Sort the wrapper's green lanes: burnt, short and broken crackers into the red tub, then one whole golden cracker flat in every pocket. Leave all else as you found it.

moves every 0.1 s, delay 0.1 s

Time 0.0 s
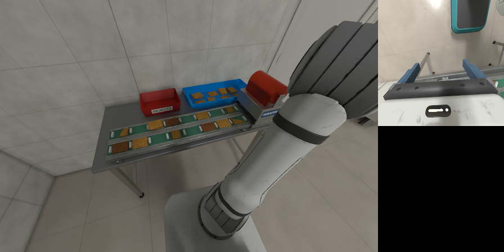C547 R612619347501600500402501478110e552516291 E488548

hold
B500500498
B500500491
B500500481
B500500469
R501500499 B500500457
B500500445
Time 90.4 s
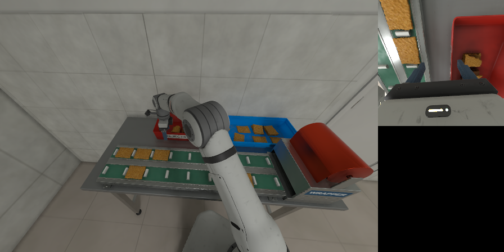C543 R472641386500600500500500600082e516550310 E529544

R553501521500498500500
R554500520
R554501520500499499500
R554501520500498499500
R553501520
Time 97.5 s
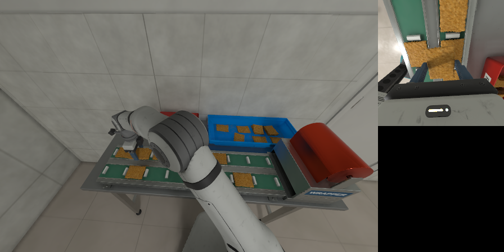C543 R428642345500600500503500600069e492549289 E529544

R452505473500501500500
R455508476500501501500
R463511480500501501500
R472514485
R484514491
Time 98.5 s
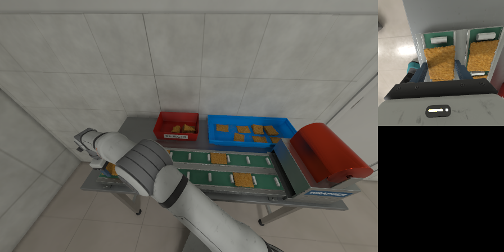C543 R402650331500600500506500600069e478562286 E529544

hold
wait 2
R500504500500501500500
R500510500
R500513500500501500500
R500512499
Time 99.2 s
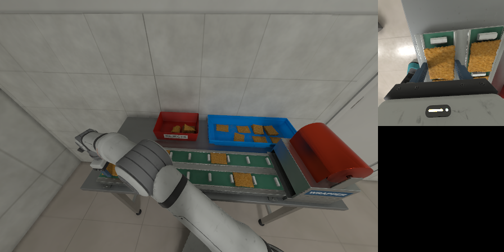C543 R402653331500600500507500600069e477564286 E529544

R500509499
R500506500500500500513
hold
hold
R500500500
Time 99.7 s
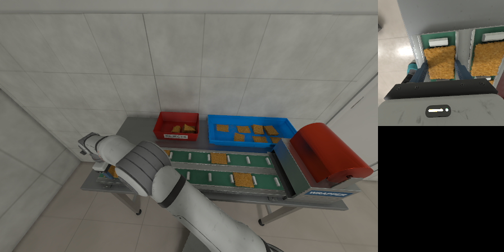C543 R402657331500600500507500600075e477565286 E529544

hold
hold
hold
hold
R501492500
R503482501
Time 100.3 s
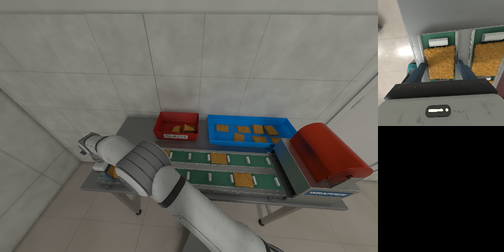C543 R402656330500600500507500600082e477564286 E529544

R513474507
R526472515
R539477522500501500500
R546485526
R550493527
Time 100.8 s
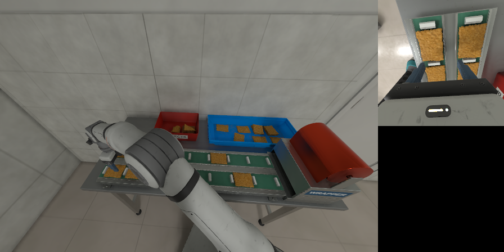C543 R417644339500600500508500600082e488553288 E529544

R551497528500501500500
R551498528
R550498528500501499500
R550498528500501499500
R550498528
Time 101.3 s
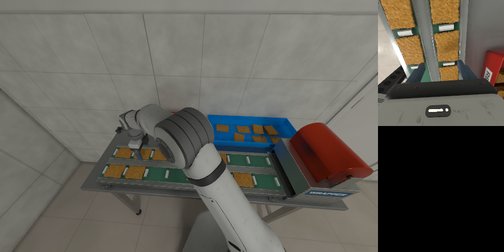C543 R444643354500600500509500600082e502544294 E529544

R550498528500501500500
R550498528
R551498528500501499500
R551498528500501499500
R550499527500501500500
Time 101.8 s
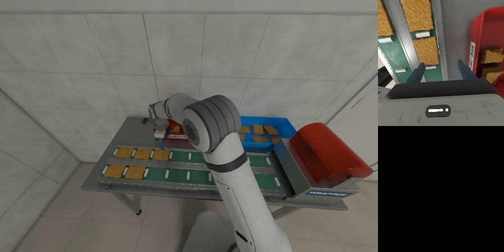C543 R471642370500600500511500599082e515541300 E529544

R550498527500501500500
R550498528500501500500
R550498529
R550499528500501499500
R550498528
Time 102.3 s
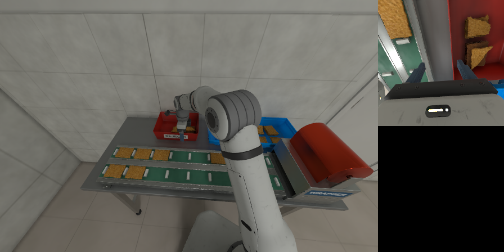C543 R495641383500600500512500599082e525542305 E529544

R550498528500501500500
R550498528500502500500
R551499528
R550499528
R550498528501501500500
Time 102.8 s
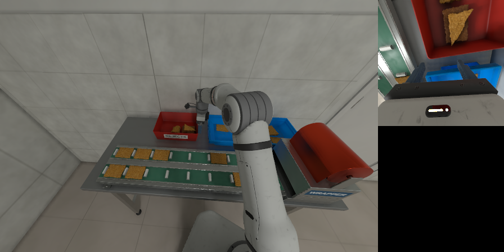C543 R524640400500600499514501599082e539548315 E529544

R550498528
R550499528
R550500528500501499500
R549502527
R546504525500501500500
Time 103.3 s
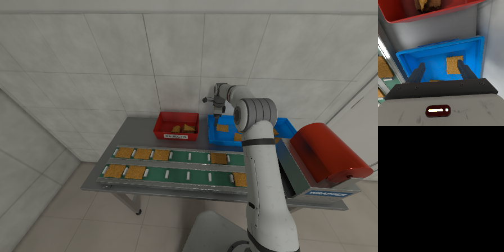C543 R551640415500600500516500599082e551559325 E529544

R538509521
R529513516
R516514509
R507512504
R501507501
